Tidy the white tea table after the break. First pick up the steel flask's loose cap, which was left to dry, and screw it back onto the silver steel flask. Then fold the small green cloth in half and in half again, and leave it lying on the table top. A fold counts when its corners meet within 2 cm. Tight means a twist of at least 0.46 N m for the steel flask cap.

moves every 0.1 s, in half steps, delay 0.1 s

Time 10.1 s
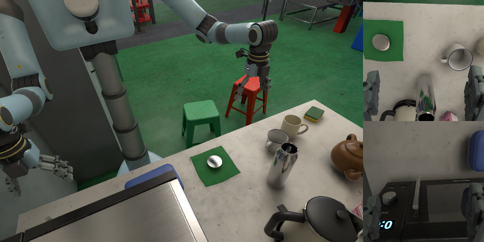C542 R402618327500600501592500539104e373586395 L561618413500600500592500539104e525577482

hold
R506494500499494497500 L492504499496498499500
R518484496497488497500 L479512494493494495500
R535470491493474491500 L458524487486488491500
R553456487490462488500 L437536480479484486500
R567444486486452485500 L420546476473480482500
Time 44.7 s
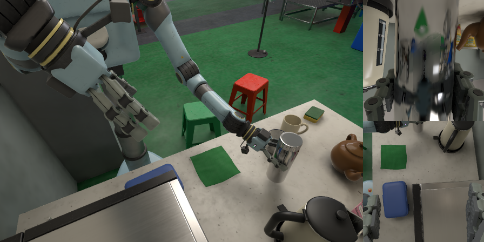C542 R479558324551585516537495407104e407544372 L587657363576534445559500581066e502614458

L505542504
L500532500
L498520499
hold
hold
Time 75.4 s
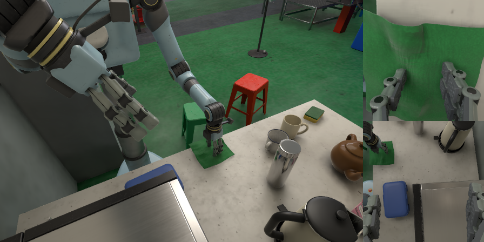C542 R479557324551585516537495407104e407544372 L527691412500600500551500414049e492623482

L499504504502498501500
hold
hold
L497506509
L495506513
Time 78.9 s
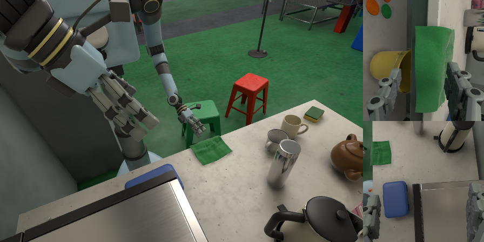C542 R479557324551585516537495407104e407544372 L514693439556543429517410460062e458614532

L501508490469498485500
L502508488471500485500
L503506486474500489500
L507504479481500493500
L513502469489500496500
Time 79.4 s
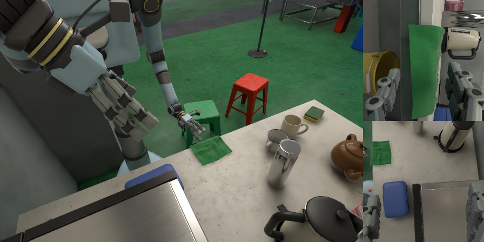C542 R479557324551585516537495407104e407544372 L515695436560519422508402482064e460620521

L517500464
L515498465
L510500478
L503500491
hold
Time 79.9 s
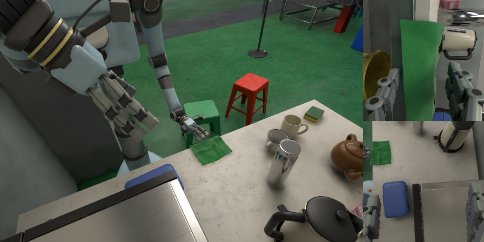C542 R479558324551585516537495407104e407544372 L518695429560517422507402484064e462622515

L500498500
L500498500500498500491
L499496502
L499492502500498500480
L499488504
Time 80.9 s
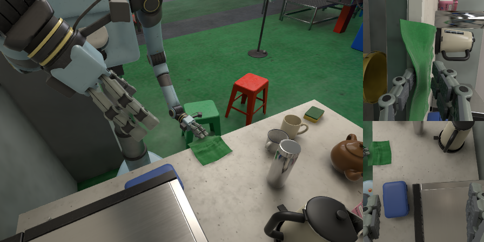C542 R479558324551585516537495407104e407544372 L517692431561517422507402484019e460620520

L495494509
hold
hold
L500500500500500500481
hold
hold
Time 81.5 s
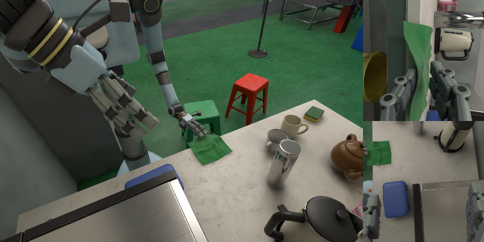C542 R479558324551585516537495407104e407544372 L516691433561517422507402484016e460619522

L500498500
hold
hold
hold
hold
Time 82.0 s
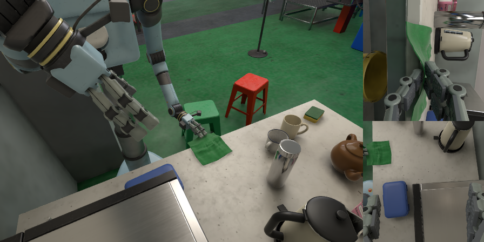C542 R479558324551585516537495407104e407544372 L516691433561517422507402484002e460619522

L503494499504500501500
L504486495511500504500
L507476492519498507500
L505472491524498509500
L503474491524500511500
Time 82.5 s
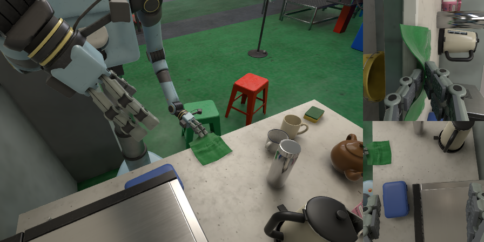C542 R479557324551585516537495407104e407544372 L517688431560527425511404474002e459617527

L503478491520500509500
L505480491518500509500
L505482493519500507500
L503482492519500507500
L503484491520498509500
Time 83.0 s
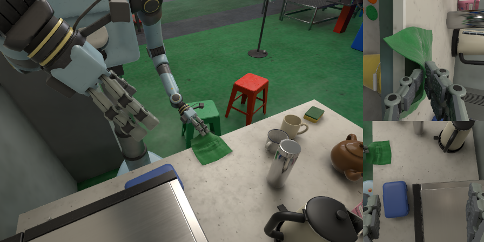C542 R479558324551585516537495407104e407544372 L518682429557544431518411458002e460615530

L504484489524498511500
L505484487528500512500
L503484484529502515500
L504484482529502515500
L504484482529500515500
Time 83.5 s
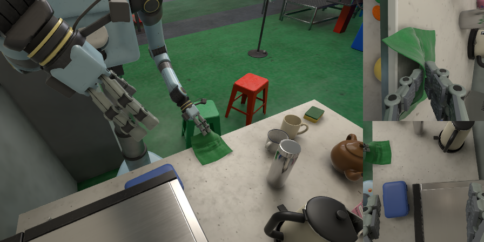C542 R479557324551585516537495407104e407544372 L520677425553563443527424440002e464617528

L506484483529500515500
L506486483527500514500
L507488481528500512500
L509490482528500512500
L509490482528500512500
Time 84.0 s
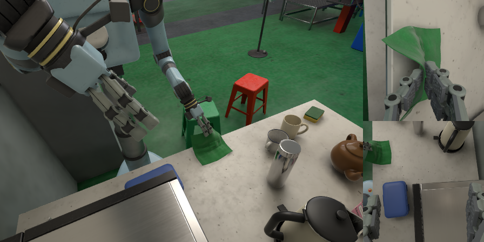C542 R479557324551585516537495407104e407544372 L522674420545581461534445424002e471622516

L509494482529498513500
L507496481529498513500
L507496479527498514500
L509498480527500514500
L512500479528500512500
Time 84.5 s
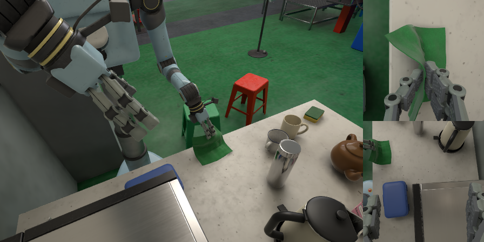C542 R479558324551585516537495407104e407544372 L524673415535592483540469414002e477626497

L511502476528500512500
L509504476528498512500
L509506476527498514500
L511508476527498514500
L513512477528500512500
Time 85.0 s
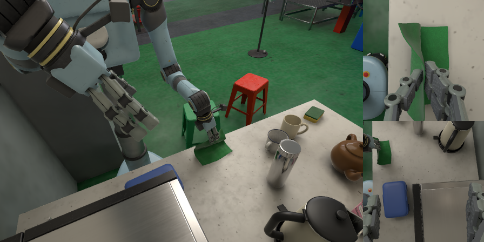C542 R479558324551585515537495407104e407544372 L527674409524597507543496410002e483625476

L511514476528500512500
L510516478526500511500
L507512481520498509500
L505510487514500507500
hold
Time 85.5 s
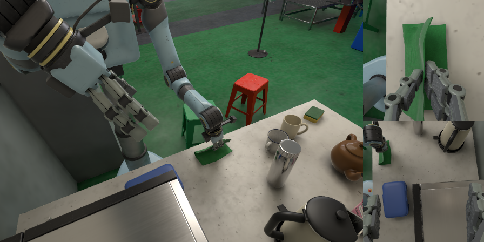C542 R479558324551585516537495407104e407544372 L529678404514595528543520412002e488619458

L501500498502500501500
hold
hold
L500502500
L503510499503498503500
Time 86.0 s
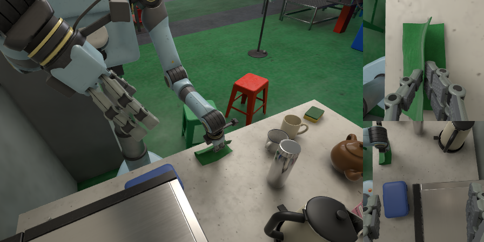C542 R479558324551585516537495407104e407544372 L530678403513594530543522412002e488619457

L504518495509498505500
L506526489514496507500
L507530487516496508500
L506528489514496509500
L503522491511496506500
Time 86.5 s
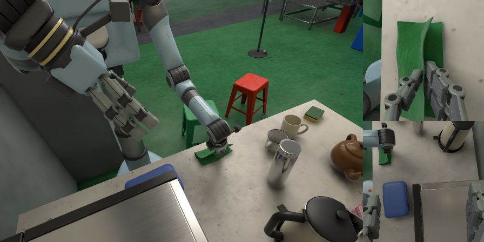C542 R479558324551585516537495407104e407544372 L531685401507591540544534417002e493612445

hold
L500502500
L499500502
hold
hold
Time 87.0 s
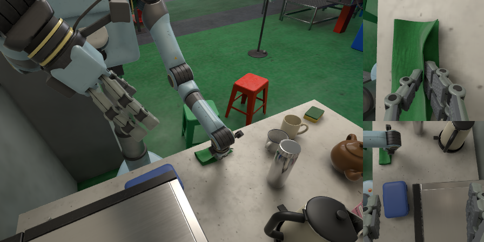C542 R479557324551585516537495407104e407544372 L531687400504590543544537418002e494609442

L500498500499500502522
hold
hold
L499500502
hold
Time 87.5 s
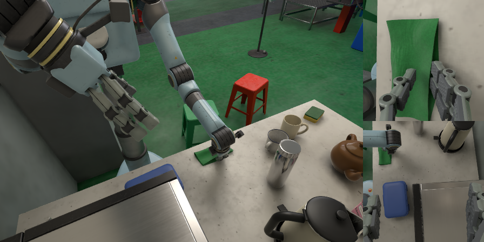C542 R479558324551585516537495407104e407544372 L531687400503590543544537418025e494609442

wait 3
L498498499
L500490494
L500478487500500500503
L501468485494500500500
L500464489483500500505
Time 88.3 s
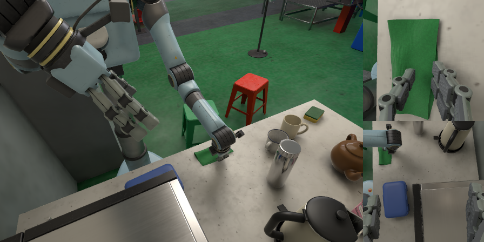C542 R479558324551585516537495407104e407544372 L531684399504590543544537418028e494609442

L499468502471500503500
L497474514462502506503
L496478522457502506500
L496478522458502504500
L497482516466502505500
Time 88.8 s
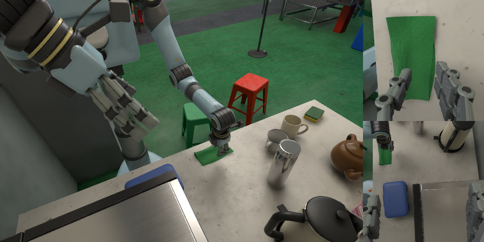C542 R479557324551585516537495407104e407544372 L531677400501599514542512410034e495619465

L496488511477500505500
L498494506489500502500
hold
hold
L499502504500488500503
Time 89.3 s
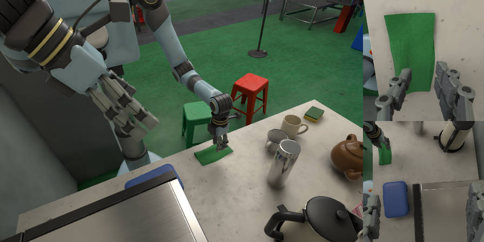C542 R479558324551585516537495407104e407544372 L531675402500600500542500409034e497620473

L498504506500474500506
L495508507500454500500
L495510507500440500503
L495512509499430502500
L497512509499424502503
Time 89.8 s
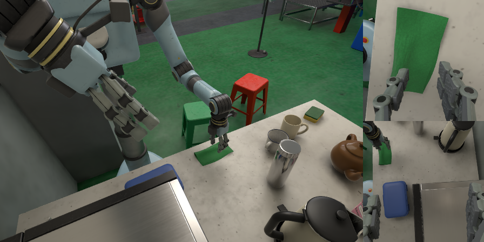C542 R479558324551585516537495407104e407544372 L530676403500600500571500429043e496621475

L497512509502422501500
L495514509502422501504
L493514508500424500500
L495514509500424500503
L497512509500424500500
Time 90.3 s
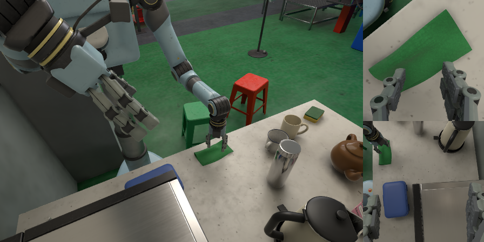C542 R479558324551585516537495407104e407544372 L529680405500600500600500491052e495622477

L497514509500428500500
L495520507500442500500
L496528505500458500500
L499532504500476500500
L499532502
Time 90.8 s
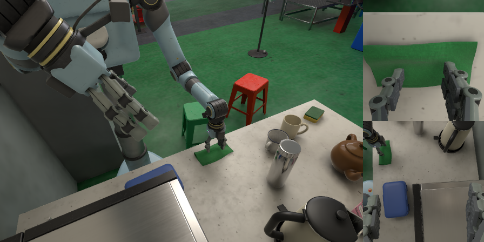C542 R479558324551585516537495407104e407544372 L528686407500600500591500541053e493622478

L498520499
L498506499500500500500
hold
hold
hold
L500502500
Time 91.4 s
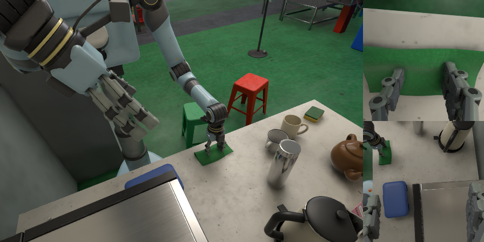C542 R479558324551585516537495407104e407544372 L528689407500600500590500543053e493622477

hold
L500504500
L500504500
L499504502
L500504500
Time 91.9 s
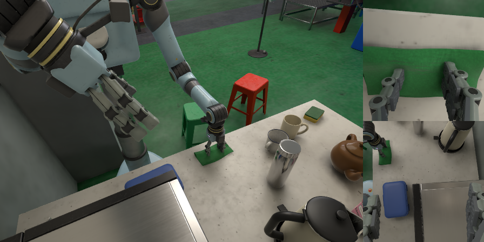C542 R479558324551585516537495407104e407544372 L528690407500600500590500543053e493622477

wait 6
L499504502
hold
hold
hold
L499504502499504502500
L499502502499512502500
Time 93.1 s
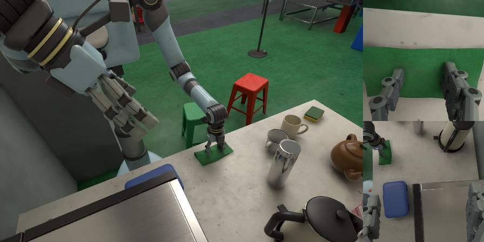C542 R479557324551585516537495407104e407544372 L528691407500600500590500543053e493622477

L499502504500520500500
L496504505500530500500
L496504505500536500500
L495502507501538503500
L495502507501538503500
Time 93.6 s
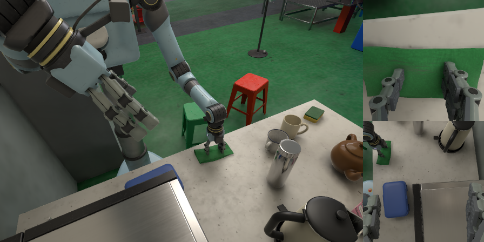C542 R479557324551585516537495407104e407544372 L528691408500600500598500521053e492622478

L496504505500540500500
L496504505500540500500
L495504507500540500500
L497502508500540500500
L497502508500540500500
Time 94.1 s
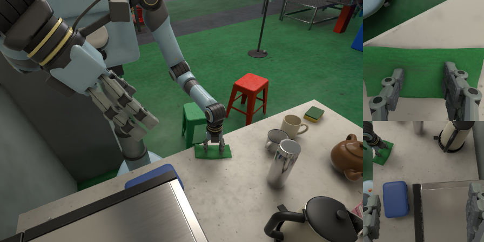C542 R479557324551585516537495407104e407544372 L527691409500600500599500487053e492623480

L497504508501540503500
L495504507502540501500
L496504505500540500500
L495504507500540500500
L497504508500540500500
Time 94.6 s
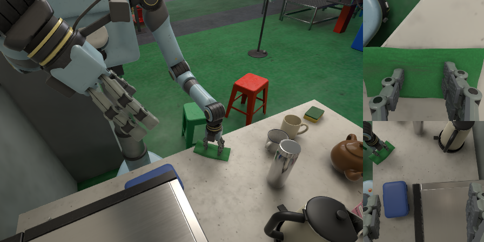C542 R479557324551585516537495407104e407544372 L526691410500600499588500453053e492623481

L497504508502540501500
L497504508502540501500
L497502508500540500500
L495504507500540500500
L497504508500540500500
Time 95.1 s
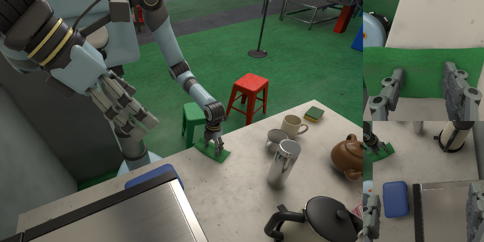C542 R479558324551585516537495407104e407544372 L526691411500600499567500426053e492623482

L497502508500538500500
L497504508500536500500
L498504506500530500500
L499504504501522498500
hold
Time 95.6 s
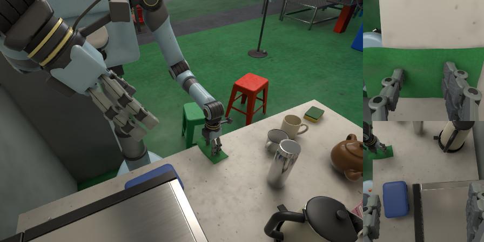C542 R479557324551585516537495407104e407544372 L525691412499600499542500409053e491623483

hold
hold
L501496504
L501486504
L499476504500502500500
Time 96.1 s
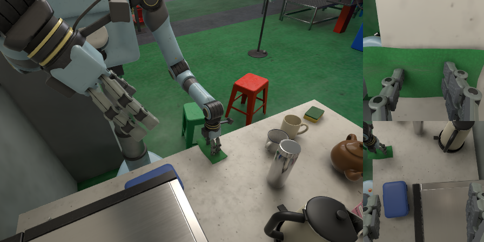C542 R479558324551585516537495407104e407544372 L525689412500600499540500408053e491623484

L498468506498500499503
L494464517489498494500
L487466529479498486500
L481480540469496480500
L478494545464494476500
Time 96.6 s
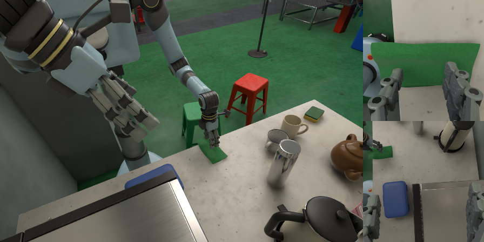C542 R479558324551585516537495407104e407544372 L523682417509599486540484410056e490623499

L477500547460494475500
L479500548458494474500
L479498548458494474500
L479500548458494474500
L479502546458494474500
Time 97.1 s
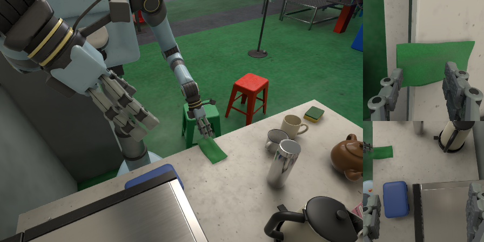C542 R479557324551585516537495407104e407544372 L518682429531583454536445425056e477615529

L483506541459494473503
L487512529468496478500
L491516518474498482500
L496514511479496486500
L495514513481496487500
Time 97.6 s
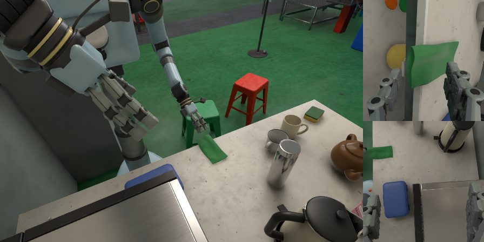C542 R479558324551585516537495407104e407544372 L515684436546561435526421444059e465610538

L497514509483496488500
L497516508484498490500
L501514504486498491500
L501514504486498491500
L499514504486498491500
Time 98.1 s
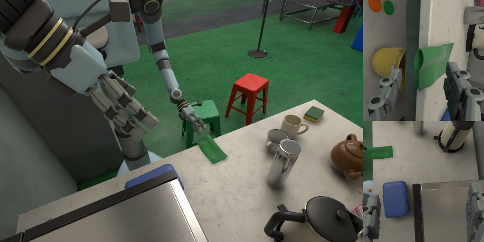C542 R479558324551585516537495407104e407544372 L514689439552548429520413455059e460611536

L496516505486500493500
L497516503486500493500
L496512501487500493500
hold
L497500501496500499500
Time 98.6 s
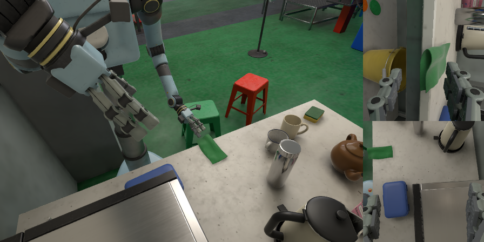C542 R479558324551585516537495407104e407544372 L513692439555538425515408465059e459614532

hold
L500500500500500500500
L502500494
L507498486
L511498474500500500496
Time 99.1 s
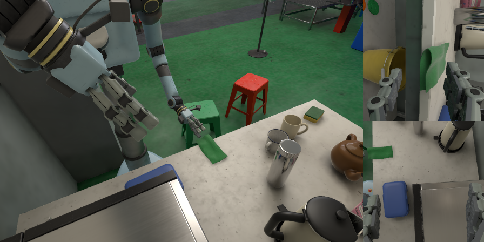C542 R479557324551585516537495407104e407544372 L514692438555537425515407465059e459614531

L515500465
L513502462500498500495
L514500467
L508500477
L504500489
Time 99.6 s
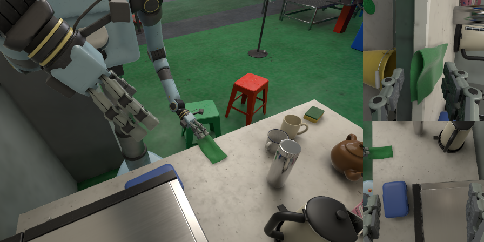C542 R479558324551585516537495407104e407544372 L517693430555537425515407465054e461618525

hold
hold
L499498502
L499498502498500499484
hold
L499498502501500498472
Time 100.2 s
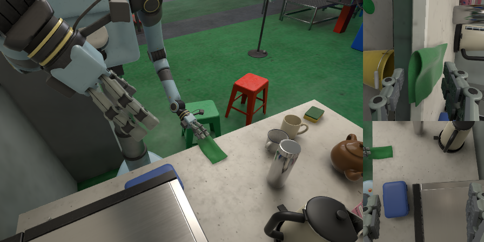C542 R479558324551585516537495407104e407544372 L517693430555536425515407466045e461618525

L499498504
L498496506500502500483
L498496506
hold
hold
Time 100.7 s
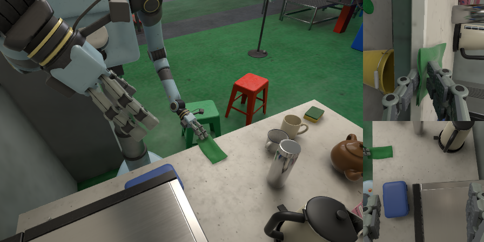C542 R479557324551585516537495407104e407544372 L517692430555536425515407466008e461617526

L500498500500498500495
hold
hold
hold
hold
